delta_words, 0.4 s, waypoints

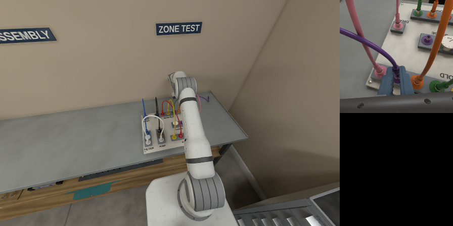R 111 595 663, 39 71 -58, -84 1 -54, 10. Base. Head -13 46. Camera 675, 0 72 70, 100 0 0

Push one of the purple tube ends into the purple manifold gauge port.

R down 17 close 10 B500500500
